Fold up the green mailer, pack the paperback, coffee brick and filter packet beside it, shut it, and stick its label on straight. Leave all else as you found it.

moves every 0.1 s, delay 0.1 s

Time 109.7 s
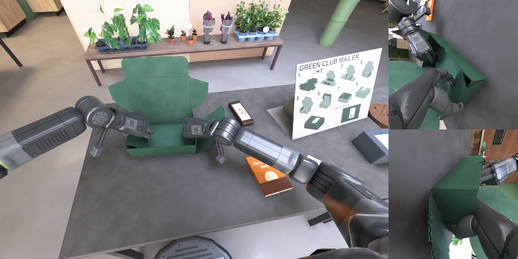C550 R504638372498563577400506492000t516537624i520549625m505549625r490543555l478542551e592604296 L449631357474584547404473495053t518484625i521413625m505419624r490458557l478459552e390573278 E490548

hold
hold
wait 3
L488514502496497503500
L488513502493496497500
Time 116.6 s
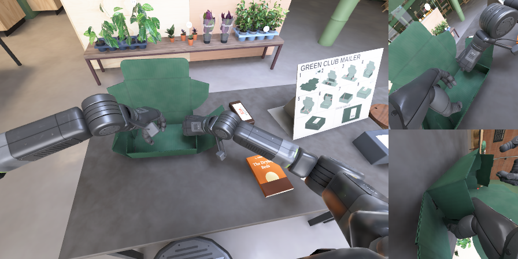C550 R504639370499572570400505493000t516537624i520549625m506549624r490543555l478542551e592601298 L474611340506600503461505408042t515482624i524425625m506425625r490460566l478461560e392571279 E490548

R501503501 L513527493498473494500
R502504501499500499500 L509530496499480496500
R502507501 L504532497500489498500e509519497
R503509502498500498500 L502532499500495499500e504515495
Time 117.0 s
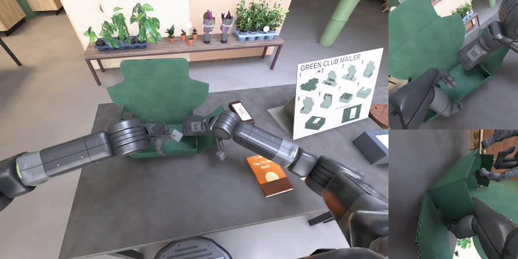C550 R504639370499572570400505492000t516537624i520549625m506549624r490543555l478542551e592601298 L479621337513599503497504400042t515482624i524425625m506425625r490460566l478461560e399582281 E490548

L500524499
R503508502
L500502500
hold
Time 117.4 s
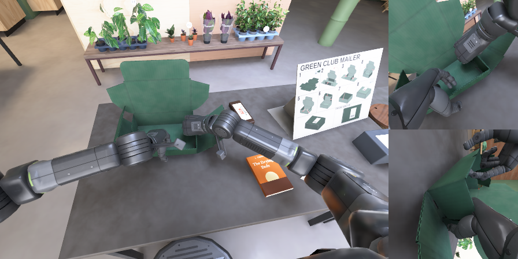C550 R504639371499573569401506492000t515537624i520549625m506549624r490543555l478542551e592601299 L480630337514599504502504400042t515482624i524425625m506425625r490460566l478461560e400586279 E490548

hold
Rt506531486
hold
hold
L499500500
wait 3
Lt500496500i500504500m500503500
Lt500495500i500505500m500504500
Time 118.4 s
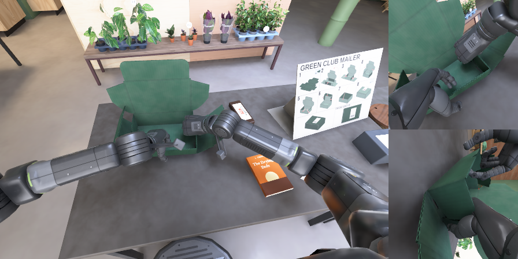C550 R504639371499573569401506492000t515537624i520549625m506549624r490543555l478542551e592601299 L480630336514599504502504400042t515482624i524425625m506425625r490460566l478461560e400586279 E490548

Li500505500m500504500
Lt500496500i500505500m500504500
Lt500496500i500505500m500504500
Rt507531486 Li500505500m500504500
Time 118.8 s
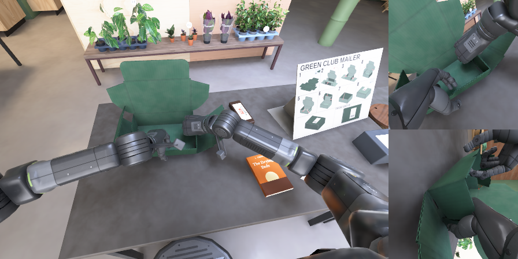C550 R504639371499573569401506492000t515537624i520549625m506549624r490543555l478542551e592601299 L480630336514599504502504400032t515477624i524430625m506430625r490460566l478461560e400586279 E490548

Lt499496500i500505500m500504500
Lt499496500i500505500m500504500
Lt500496500i500505500m500504500
Lt500496500i500506500m500504500
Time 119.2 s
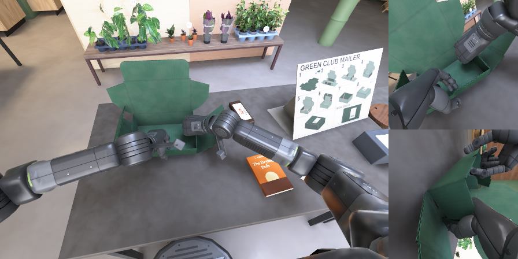C550 R504639371499573569401506492000t516537624i520549625m506549624r490543555l478542551e592601299 L480630336514599504502504400023t515473624i524436626m506434625r490460566l478461560e400586279 E490548

Lt500496500i500506500m500504500
Lt500496500i500506500m500504500
Lt500495500i500506500m500504500
Lt500495500m500504500
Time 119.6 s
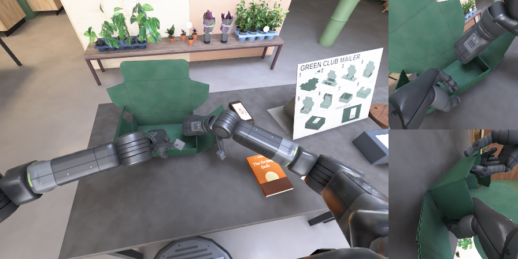C550 R504639371499573569401506492000t516537624i520549625m506549624r490543555l478542551e592601299 L480630336514599504502504400011t515468624i524443626m506439625r490460566l478461560e400586279 E490548

Lt500495500i500501499m500504500
Lt500495500m500504500
Lt500495500m500504500
Lt500495500m500505500
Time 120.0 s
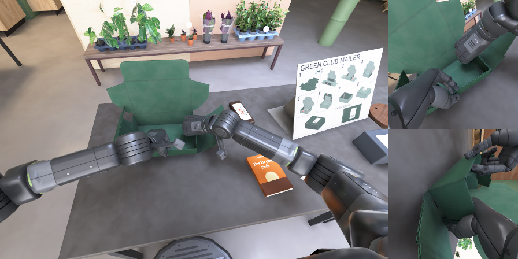C550 R504639371499573569401506492000t516537624i520549625m506549624r490543555l478542551e592601299 L480630337514599504502504400004t515463625i524445626m506444625r490460566l478461560e400586279 E490548

Lt501493497i499505498m500503498r500500499l501500499
Lt502482492i497510496m500508495r500500497l501500498
Lt503472486i496515494m499513492l501500497
Rt508531485i499486494 Lr500500497
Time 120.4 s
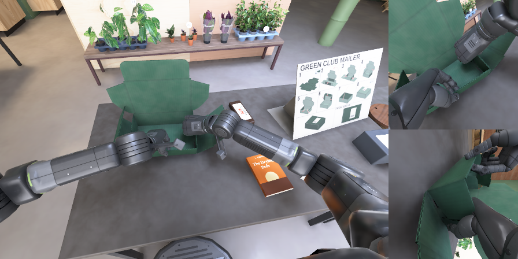C550 R504639371499573569401506492000t516537624i520549625m506549624r490543555l478542551e592601299 L480630336514599504502504400000t515460624i524445625m506445625r490460565l479460559e400586279 E490548

L500500501r500500497l501500498
L501501502500501500500r500500497l501500498
Ri494489495 L501502504r500500497l500500498
L500503507r500500497l500500498
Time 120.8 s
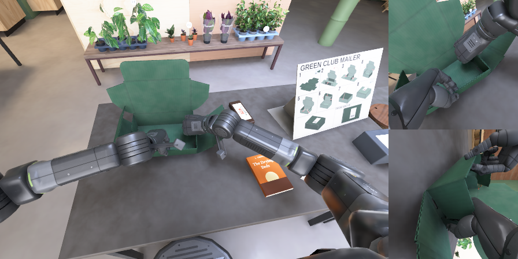C550 R504639371499572569401506492000t518537625i527548625m506548624r490543555l478542551e592601299 L480631337514599504501504400000t515459624i522446625m506446625r490460562l479460556e400586279 E490548

L500503511
R501508501499500499500i497486494 L499504514t504472486r500499497l500499498
R501509501501500499500 L499505513
R502510500507500500500
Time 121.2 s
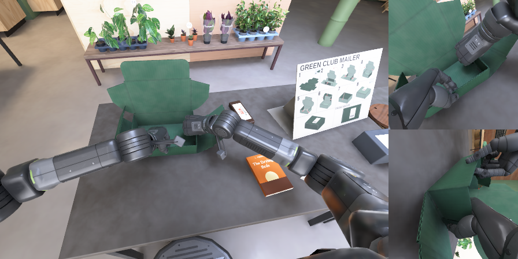C550 R504639371499572569401507492000t516537624i522550625m506549624r490543555l478542551e592601300 L480630339514599504501504400000t515460624i522447625m506448624r490460559l479460554e401586281 E490548

R502512499512500501500t509531485i500485493 L500506504t503473487r500499499l500499498
R502513499515499501500
R502513499513499500500
R503514499508500499500t501530486 Lm499510494r500499499
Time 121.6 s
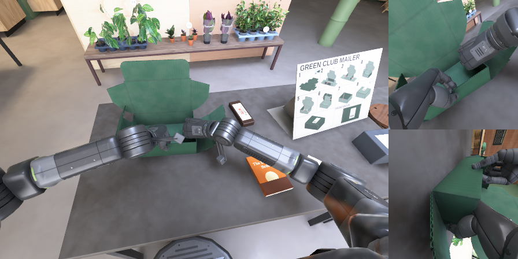C550 R504639371497562579400506492000t517537624i524549625m506549624r490543555l478542551e593604295 L480630342514599504501504400000t515459624i522447625m506448624r490459557l478459551e401586281 E490548

Rt500530486i494486494
hold
hold
Ri498485493
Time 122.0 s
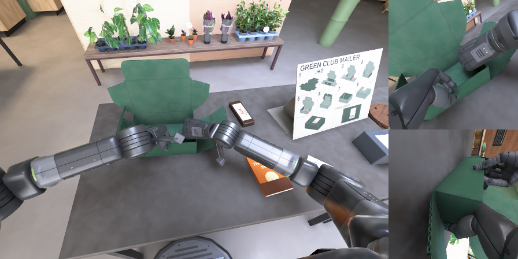C550 R504639371497560580401506492000t517537624i523550626m506549625r490543555l478542551e593605295 L480630342514599504501504400000t515459623i522447625m505448624r490458556l478459551e401586281 E490548

Lt502477490i499511496m500509496r500499500
L500505502t501490496i500505498m500504498
L500503502t500501500i499500500m500499500r500501500
L501501502t500501500i499499500r500501500
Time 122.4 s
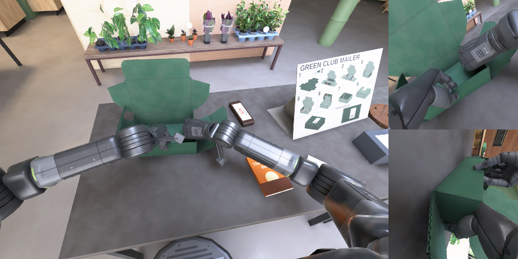C550 R504639371498560580401507492000t517537624i521550625m506549625r490543555l478542551e593605295 L480630342514599504501504400000t515460624i523446625m506447624r490457556l478459551e401586281 E490548

R504515499 L501498501t500501500i500498500m500498500
L500484501t500501500i500497500m500497500
L500467501t500504500i500495500m500495500e497483508
L500455501t500511500i500490500m500489501r500502503l500501501e497477510
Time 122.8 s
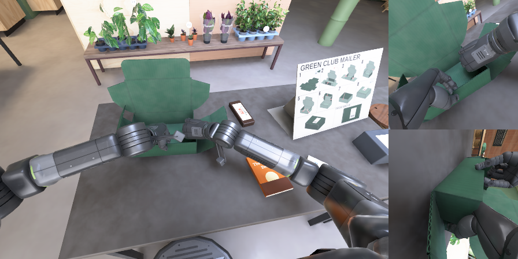C550 R504639371497560580401506492000t517537624i521550625m506549625r490543555l478542551e594605294 L480627342514599504501504400004t515463624i522444625m506445624r490458556l478459551e401585281 E490548

L500454500t501519499i501485500m500484501r500501506l501502505e498477510
L497458501502503500500t500519500i501484500m500482501r500501505e493480504
L491466502504508499500t500518500i501481500m501481500
L482474505508515498500t500517500i501481500m501481500r500500502l500499503
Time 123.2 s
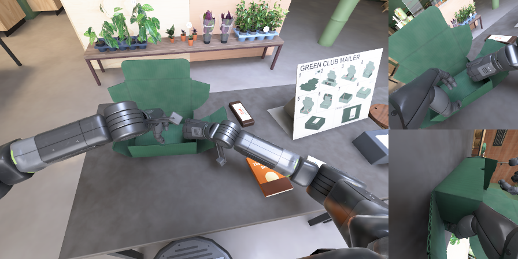C550 R504639371497560580401506492000t517537624i521550625m506549625r490543555l478542551e593605294 L479612342514599505500505400034t515479624i523430625m506429625r490460561l479461555e400577284 E490548

L473482506512521497500t500517500i500481500m500481500r500500502l500500503
L467487507516526496500t500517500i500482500m500482500
L465491507517528496500t501515500i500485500m500482500r500500502
L467492508516526496500t500513499r500500502l500500501
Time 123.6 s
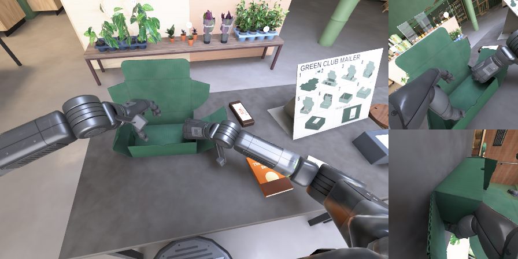C550 R504639371497560580401507492000t517537624i521550625m506549625r490543555l478542551e594605294 L469603345521596517471523407084t515502624i524403626m506403625r490460563l479461558e387572274 E490548

L471494508514523496500i500495499l500500501e476479470
L474495507513521497500i500497499r500500502e482477478
L477495507512518497500
L479495507511516498500
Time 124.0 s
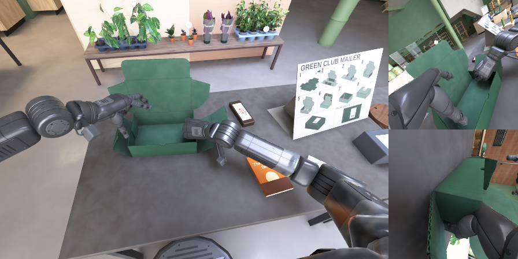C550 R504639371497560580401506492000t517537624i521550625m506549625r490543555l478542551e594605294 L458601347532591526446540426096t515512623i524396625m506394625r490460566l478461559e377565261 E490548

L481495507510515498500e499516489
L481495506510516498500e504531491
L477495507512520497500e510540495
L472494508514524497500e514536504
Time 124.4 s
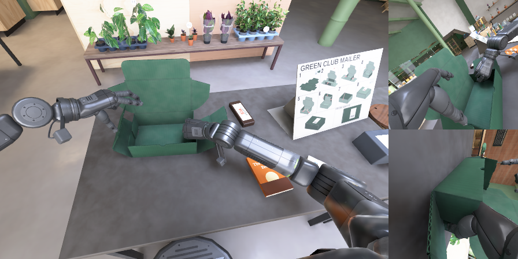C550 R504639371497560580401506492000t517537624i521550625m506549625r490543555l478542551e594605294 L450599350540586531434551445096t515512623i524394624m506394625r490460566l478461559e376569256 E490548

L468494509516527496500
L468496510517526496500
L475504509514522497500
L484513506510516498500
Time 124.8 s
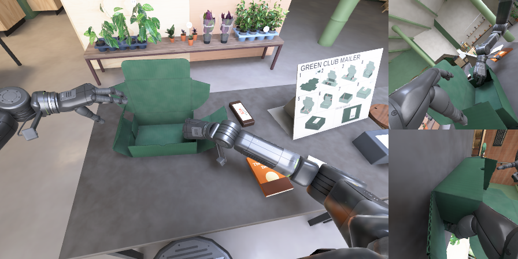C550 R504639371497560580401507492000t517537624i521550625m506549625r490543555l478542551e594605294 L437597354556576532424563482096t515512623i524394624m506394625r490460566l478461559e383581260 E490548

L494525503505509500500
L500534502
L504540501500501501500e509512503
L504541501
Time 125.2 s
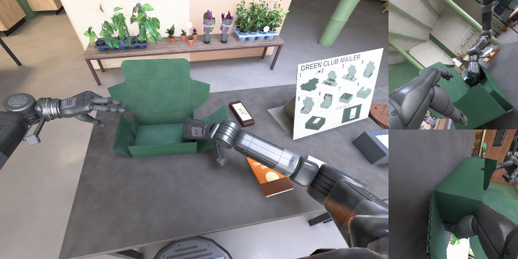C550 R504639371497560580401506492000t517537624i521550625m506549625r490543555l478542551e594605294 L435607355560574531424565494096t515512623i524394624m506394625r490460566l478461559e388585266 E490548

L504540501
L504538500
L503524500
hold
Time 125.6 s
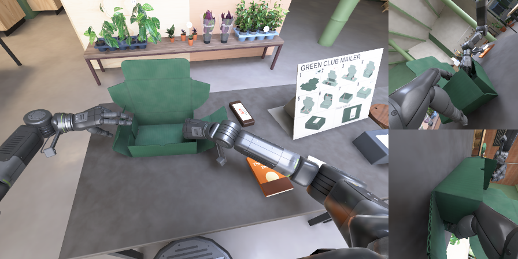C550 R504639371497560580401506492000t517537624i521550625m506549625r490543555l478542551e594605294 L436621355560574530424565495096t515512623i524394624m506394625r490460566l478461559e393590267 E490548

hold
L501499500
hold
L504500500
L510501501
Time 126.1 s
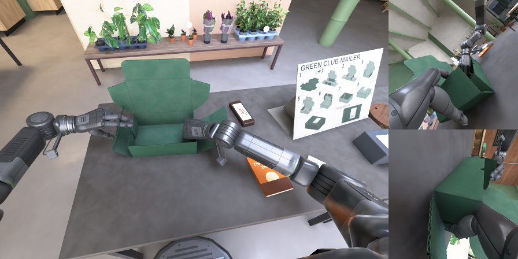C550 R504639371497560580401506492000t517537624i521550625m506549625r490543555l478542551e594605294 L436623355560574530424564494096t515512623i524394624m506394625r490460566l478461559e394591268 E490548

L515501501
L516501502
L516498502
L517493501
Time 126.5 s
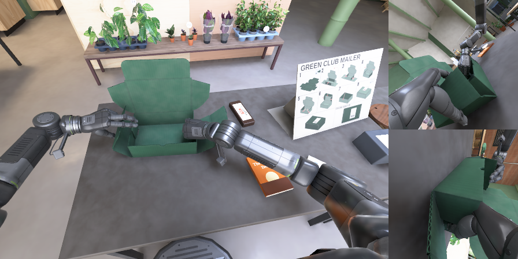C550 R504639371497560580401506492000t517537624i521550625m506549625r490543555l478542551e594605294 L441624355560574530424564495096t515512623i524394624m506394625r490460566l478461559e394592268 E490548

L519489501e498497500
L520489501
L521491502
L522494502t501499500
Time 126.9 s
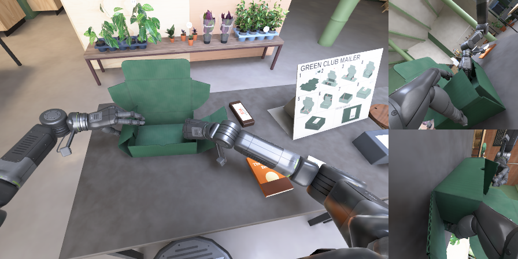C550 R504639371497560580401506492000t517537624i521550625m506549625r490543555l478542551e594605294 L448621356560574530423564494096t515513623i524394624m506394625r490460566l478461559e394592268 E490548

L518496501
L510498501t501498501
hold
Lt501497501
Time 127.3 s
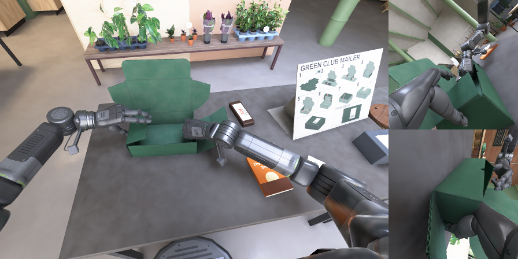C550 R504639371497560580401506492000t517537624i521550625m506549625r490543555l478542551e594605294 L453619356560574530423564494096t515514622i524394624m506394625r490460566l478461559e395593268 E490548

hold
Lt501496501
hold
L502500500
